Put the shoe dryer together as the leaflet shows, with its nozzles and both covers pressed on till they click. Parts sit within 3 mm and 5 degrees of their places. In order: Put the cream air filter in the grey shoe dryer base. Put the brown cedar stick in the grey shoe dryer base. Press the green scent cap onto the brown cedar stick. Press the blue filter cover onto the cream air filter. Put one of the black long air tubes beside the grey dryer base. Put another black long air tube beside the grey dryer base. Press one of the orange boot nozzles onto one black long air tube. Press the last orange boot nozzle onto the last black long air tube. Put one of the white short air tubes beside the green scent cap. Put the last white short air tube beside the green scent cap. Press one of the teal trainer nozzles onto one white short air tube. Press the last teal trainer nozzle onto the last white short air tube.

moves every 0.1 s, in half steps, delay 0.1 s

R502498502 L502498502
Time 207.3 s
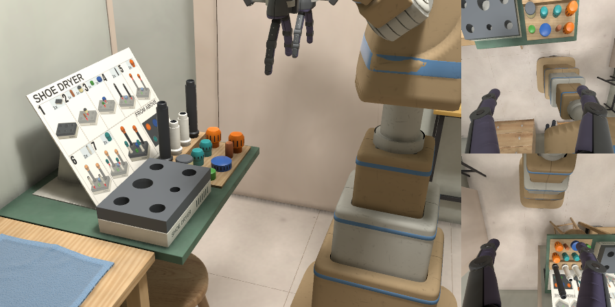C528 R550595589500600500462500408126t500426646i500574647e574509635 L528586527500600500538500593126t500575646i500426647e525505473

L504496501
L504492501e492504502
Re496498501 L504486501e486504503
R504500501e492494500 L502482502e485502505
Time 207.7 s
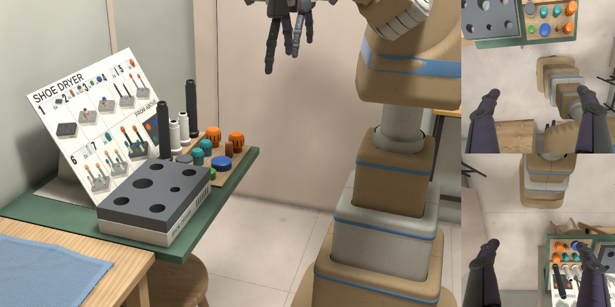C528 R549595589500600500462500408126t500426646i500574647e574509635 L528585527500600500538500592126t500575646i500426647e524505473

Re492494500 L502478502e487496505
Re490492500 L502474502e487490505
Re490490500 L504470501e489486505
Re487488499 L504464501e489480505
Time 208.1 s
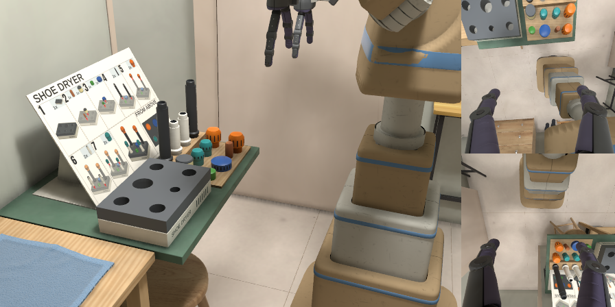C528 R550595589500600500462500408126t500426646i500574647e572507635 L528579527500600500538500592126t500575646i500426647e521503474

Re487488499 L504462501e489478507
Re485486499 L502458502e489474507
Re485486497 L502458502e491470506
Re485484497 L504454501e495464503
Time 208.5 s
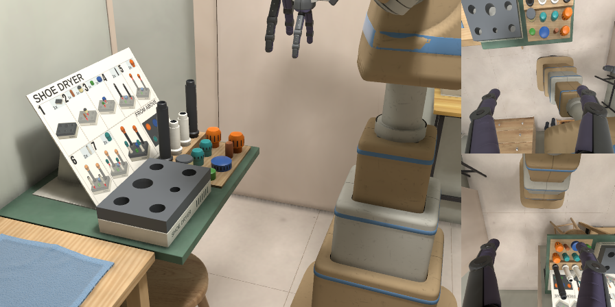C528 R550595589501600500462501408126t500426646i500574647e569504635 L528571527500600500538500592126t500575646i500426647e520497474

Re487486497 L504452501e498460502
Re487486497 L504452501e500458502
Re487486497 L502452502e500456502
Re487486497 L502452502e500456502
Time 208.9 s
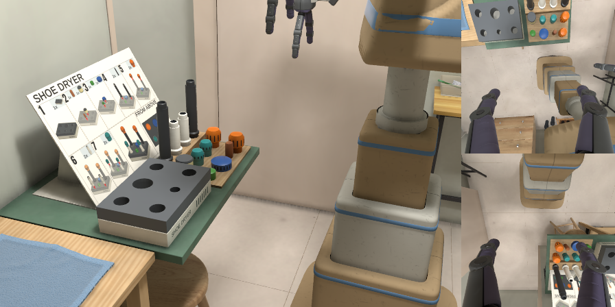C528 R550595589501600500462500408126t500426646i500574647e566500634 L528562527500600500538500592126t500575646i500426647e520488475

Re489488496 L504454501e498458502
Re489488496 L504454501e498458502
Re491488496 L504458501e498460502
Re491488496 L504462501e498464502
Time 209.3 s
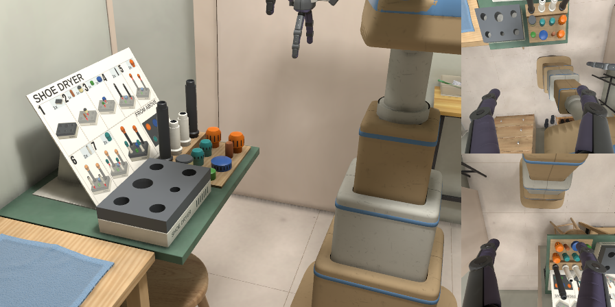C528 R550595589501600500462501408126t500426646i500574647e564498633 L528552527500600500538500592126t500575646i500426647e520479475

Re493488495 L504464499e498466502
R502496502e493490497 L504466501e498470500
Re495492497 L504470501e498474502
Re496494499 L502476502e498480502
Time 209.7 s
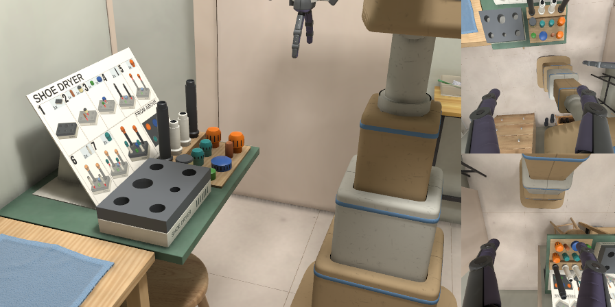C528 R550595589501600500462500408126t500426646i500574647e563495632 L528546527500600500538500592126t500575646i500426647e520473475

L502480502e498484502
R504496501 L504484501e498490502
L504490501
hold
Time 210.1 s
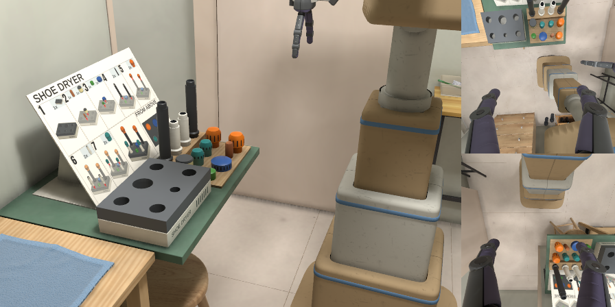C528 R550595589500600500462500408126t500426646i500574647e562495631 L528543527500600500538500592126t500575646i500426647e520470475

hold
B500501501
B501506502
B503515505
B505523508
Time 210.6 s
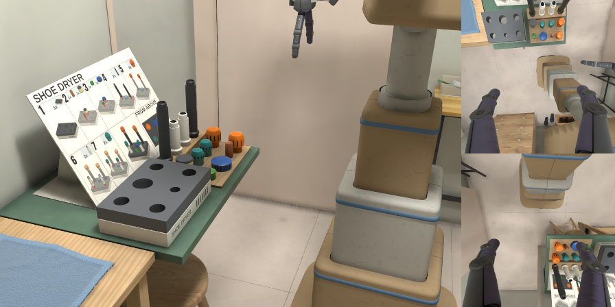C528 R549595588500600500462500407126t500426646i500574647e560495629 L528543526500600500538500593126t500575646i500426647e519470472

B507531512
B509539515
B510546517
B511552519
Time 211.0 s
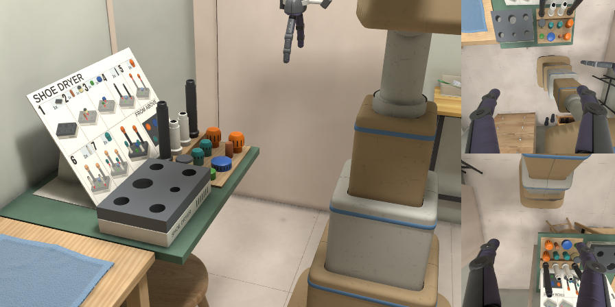C528 R539595573500600500466500406126t500426646i500574647e548495614 L520543511500600500534500594126t500575646i500426647e513470455

B512557521
B512562523
B513566525
B514569526
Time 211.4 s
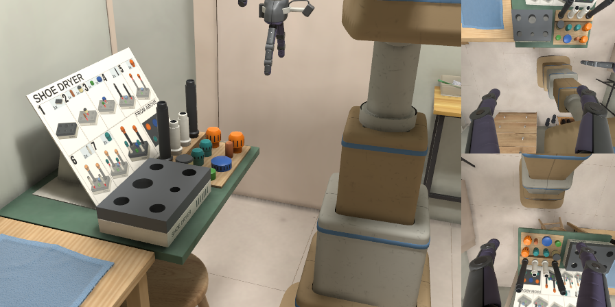C528 R524595548500600500471500404126t500426646i500574647e530494588 L510543484500600500528500596126t500575646i500426647e506470427

B515572527
B514573527
B514573527
B514571527
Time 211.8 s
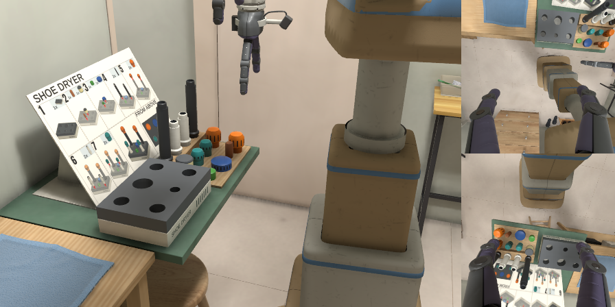C528 R508595515500600500479500402126t500426646i500574647e511494555 L498543450500600500521500598126t500575646i500426647e499470393

B514570526
B514566525
B513561523
B511556521
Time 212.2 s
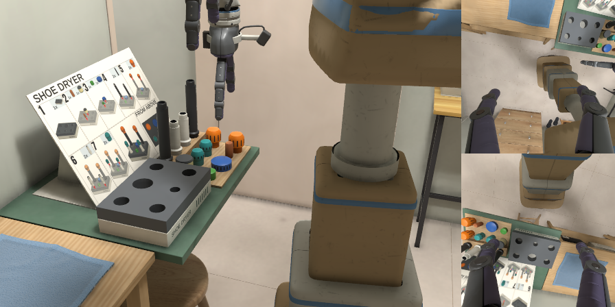C528 R496595483500600501486501401126t500426646i500574647e496494525 L491544417500600500513500599126t500575646i500426647e495470362

B510552519
B509543516
B508538514
B506529511
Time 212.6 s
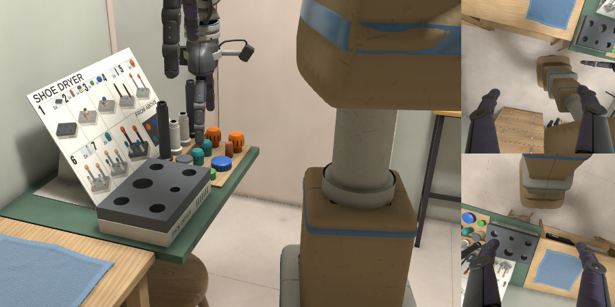C528 R488595460500600500492500400126t500426646i500574647e486494503 L487543394500600500508500600126t500575646i500426647e494470340

B505522508
B503513505
hold
hold
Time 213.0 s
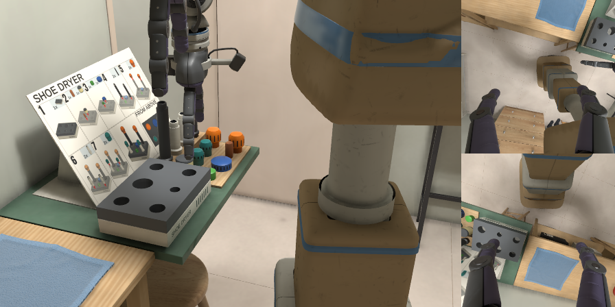C528 R485595450500600500494501400126t500426646i500574647e484494496 L485543385500600500506500600126t500575646i500426647e494470334

hold
hold
hold
R498506519t500506500i500493500
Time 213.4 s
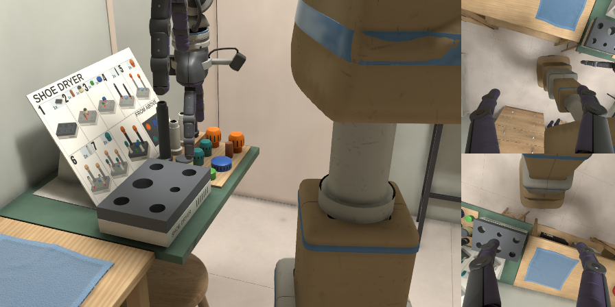C528 R486595451500600500494500400126t500426646i500574647e484494495 L485543385500600500506500600126t500575646i500426647e494470333

R496516546t500512500i500488500
R492528574t500511500i500489500
R490534586t500509499i500490499 L504496507
R488538595500498500500t500507500i500489500
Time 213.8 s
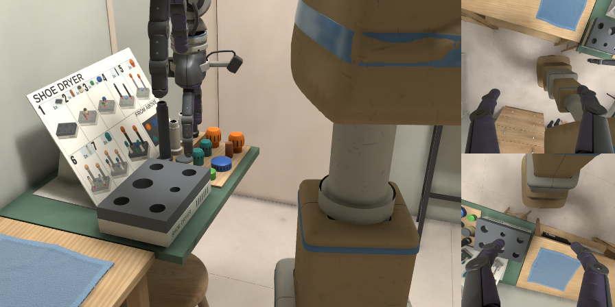C528 R484600461500600500494500400108t500437646i500562647e482498507 L485543385500600500506500600126t500575646i500426647e494470333

R488542601t500506500i500489500e502520582
R489542599500498500500t500506500i500488500e507530589
R487542599500498500500t500506500i500489500e516552599
R486544603500498502500t500507500i500489500e525558603
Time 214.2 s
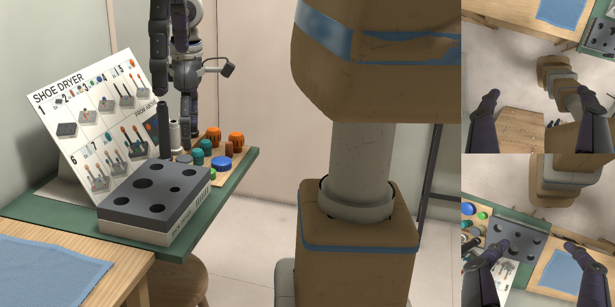C528 R481609482501600500495500400086t500446646i500548647e484505526 L485543385500600500506500600126t500575646i500426647e494470333

R488544601500498502500t500508500i500490500e534554597 Le500506502
R488542601500498502500t500508500i500495500e540544587
R487542599500498500500t500508500i500496500e544540576
R487544599500496500500t500508500e543536564
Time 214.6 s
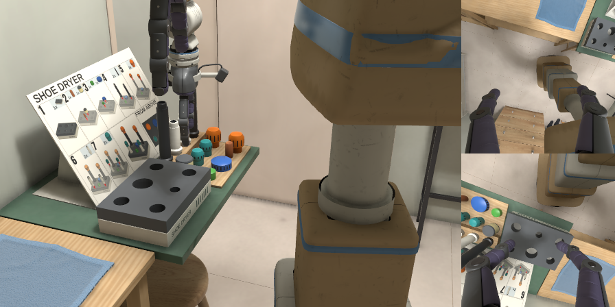C528 R478618503500600500497500400067t500455646i500538647e492515545 L485543386500600500506500600126t500575646i500426647e494470333

R487546599t500500499i500494499e543536556
R486546595500498502500t500510499i500479496e541534546
R487546597t500505500i500493499
R489546589500498502500t500503501i500506501
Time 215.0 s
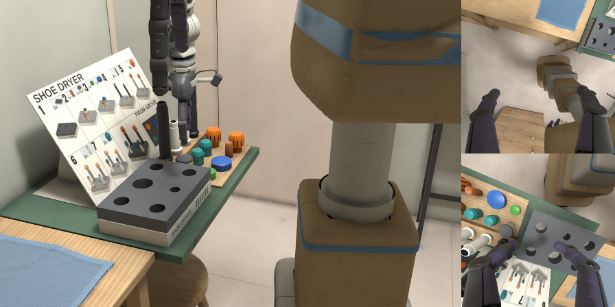C528 R475629524501600500499500400047t500463646i500526645e501522555 L485543386500600500506500600126t500575646i500426647e494470333

R491542578i500512502e521532514
R492538563t500498500e516532507
R494536555502498502500
R496532536
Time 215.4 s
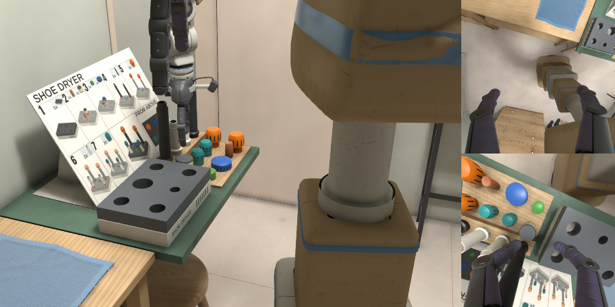C528 R472638540501600499499499400056t500463646i500536647e505528557 L485543386500600500506500600126t500575646i500426647e494470333

R497528521
R500524508
R502520502
R502514500
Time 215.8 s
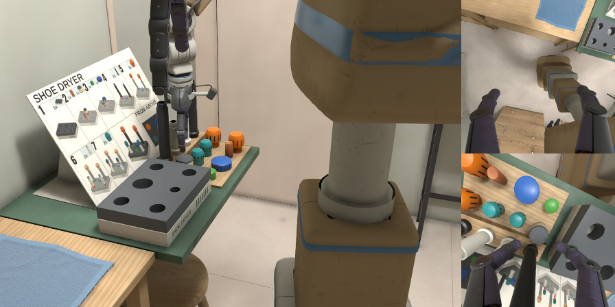C528 R472645545500600500500500400057t500463646i500536647e504532555 L485543386500600500506500600126t500575646i500426647e494470333

R502508500
hold
hold
hold
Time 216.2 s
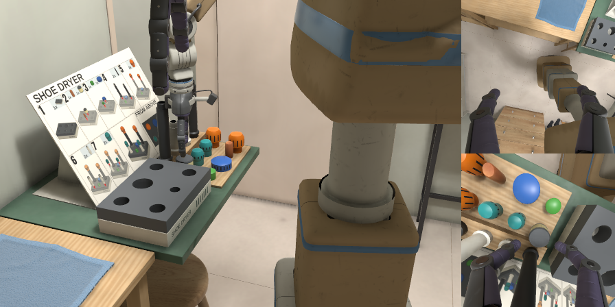C528 R472647545500600500500500400057t500463646i500536647e504533555 L485543386500600500506500600126t500575646i500426647e494470333

hold
hold
R503494497
hold
R503494497
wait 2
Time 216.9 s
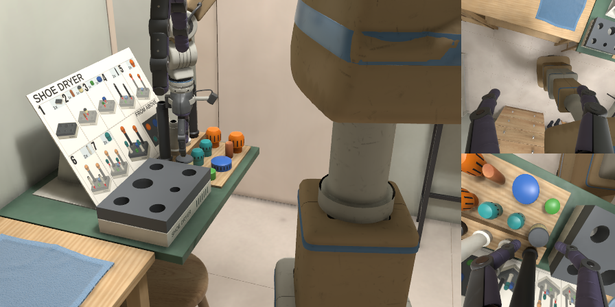C528 R472646544500600500500500400057t500463646i500536647e504532555 L485543386500600500506500600126t500575646i500426647e494470333

R500510498
R500524498
R502530498
R503532497
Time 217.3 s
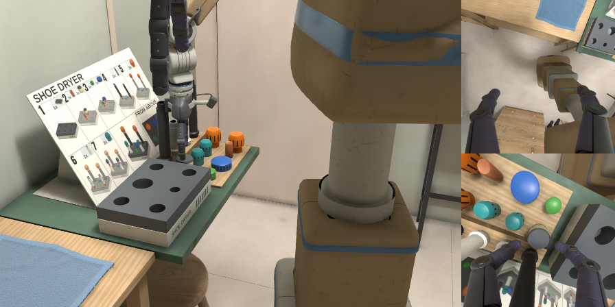C528 R471651544500600500500500400057t500463646i500536647e504536552 L485543386500600500506500600126t500575646i500426647e494470333

R502524498
R502514498
R504506499
hold
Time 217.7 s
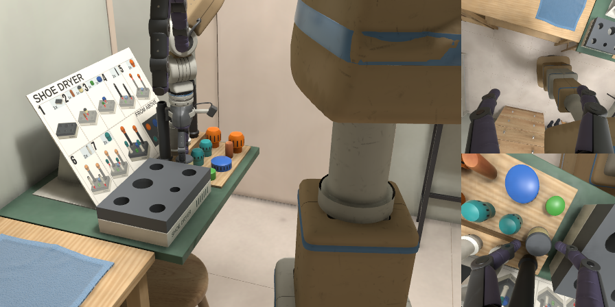C528 R472655544500600500500500400057t500463646i500536647e503539550 L485543386500600500506500600126t500575646i500426647e494470333

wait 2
Rt500505500i500495500
hold
Rt500505500i500495500
Rt500505500i500495500
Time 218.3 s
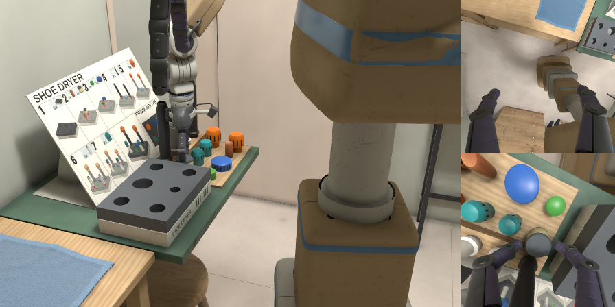C528 R472655544500600500500500400050t500467646i500533647e504539550 L485543386500600500506500600126t500575646i500426647e494470333

Rt500505500i500495500
Rt500505500i500495500
Rt500505499i500491498
Rt500518495i500473491
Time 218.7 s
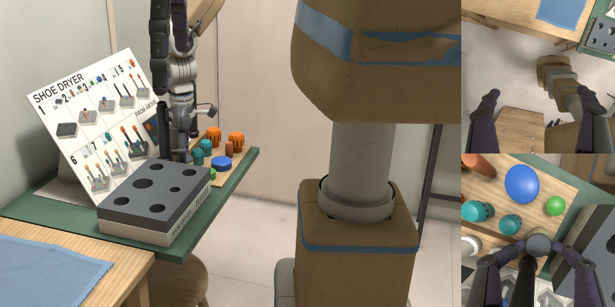C528 R472655544500600500500500400043t500471646i500530647e504539550 L485543386500600500506500600126t500575646i500426647e494470333

Rt500529488i500458480
Rt500532486i500455477
R502484498t500533485i500454476
R503464495t500532486
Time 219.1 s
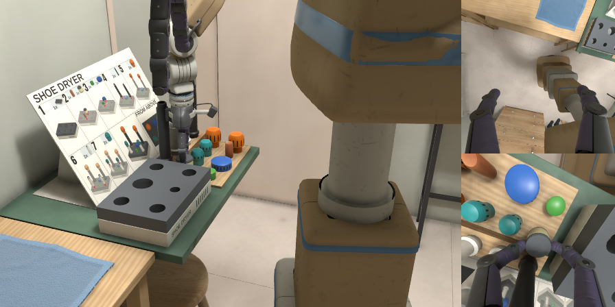C528 R472655544500600500500500400039t500473645i500528646e504539550 L485543386500600500506500600126t500575646i500426647e494470333

R506444490
R512434479
R518432463
R523432446e497458515
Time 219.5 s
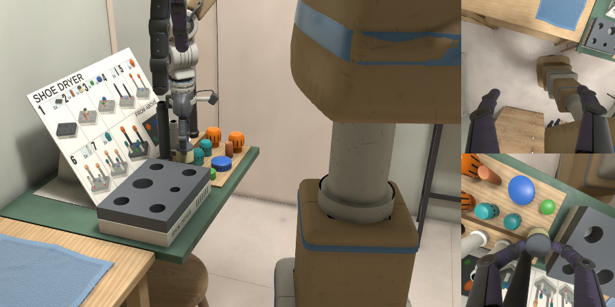C528 R473644541500600500500500400039t500473645i500528646e505532556 L485543386500600500506500600126t500575646i500426647e494470333

R519438430e488466501
R511446420e478478484
R500454416e466486469
R487464421e460490458
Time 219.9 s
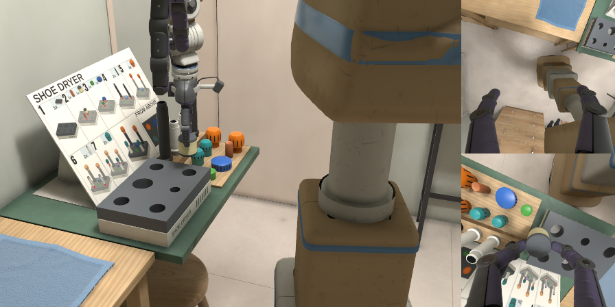C528 R475631524499600501500501400039t500473645i500528646e502524555 L485543386500600500506500600126t500575646i500426647e494470333

R471472425e458494450
R456480432e456496440
R444490443
R434498453
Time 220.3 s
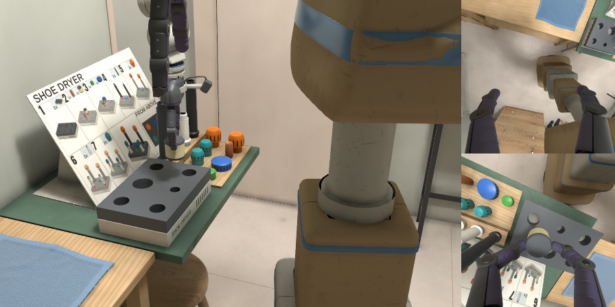C528 R466627510500600501500501400039t500473645i500528646e493524544 L485543386500600500506500600126t500575646i500426647e494470333

R433508464498500500500
R439518475
R454526488
R470530494
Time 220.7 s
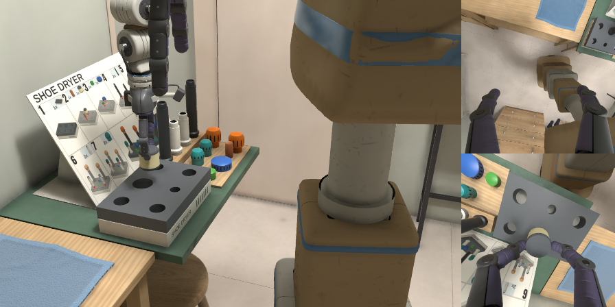C528 R453631505501600500500500400039t500473645i500528646e488527531 L485543385500600500506500600126t500575646i500426647e494470333

R485528497
R496522501
R500516500
R502510502
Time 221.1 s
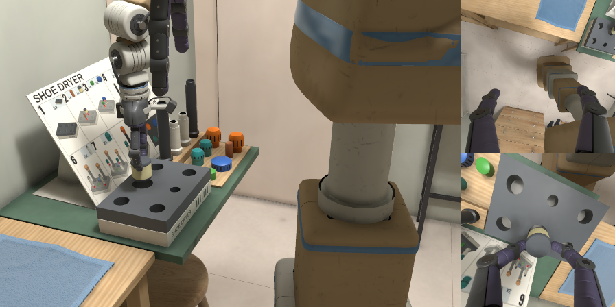C528 R451637504500600500500500400039t500473645i500528646e487532526 L485543385500600500506500600126t500575646i500426647e494470333

hold
R502500502
hold
hold
hold
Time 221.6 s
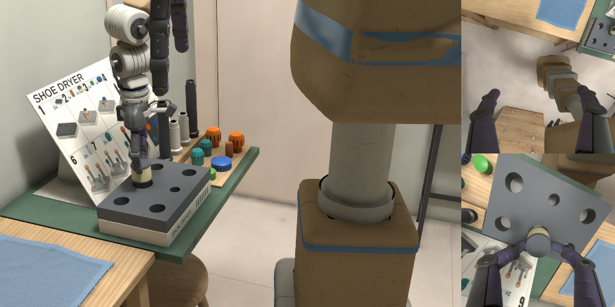C528 R451638504500600500500500400039t500473645i500528646e488532526 L485543385500600500506500600126t500575646i500426647e494470333

hold
hold
R504498501
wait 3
R504502501
R504508501
R504512501
R502512502
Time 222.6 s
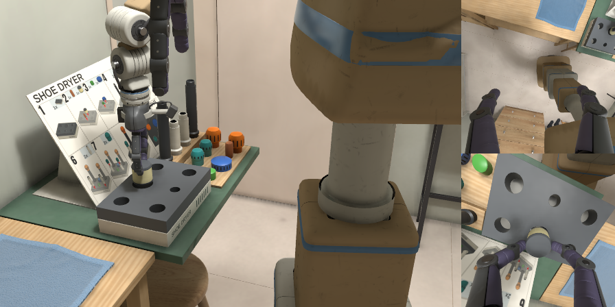C528 R451639504500600500500500400039t500473645i500528646e488534525 L485543385500600500506500600126t500575646i500426647e494470333

hold
R504500501
hold
hold
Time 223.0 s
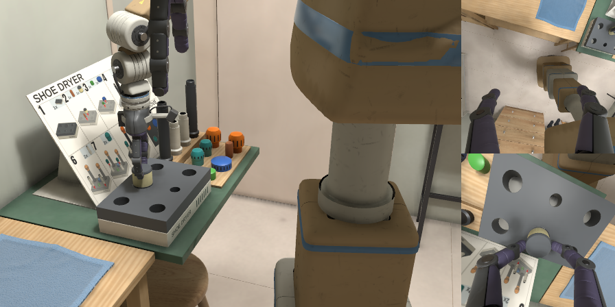C528 R451641505500600500500500400039t500473645i500528646e488535524 L485543385500600500506500600126t500575646i500426647e494470333

R502510502
R502522500
R504528499
R504530499
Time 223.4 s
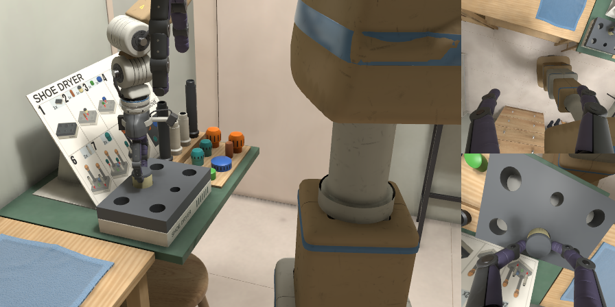C528 R451645504500600500500500400039t500473645i500528646e489538522 L486543385500600500506500600126t500575646i500426647e494470333

R504528501
R504524501
R504516501
R504518501
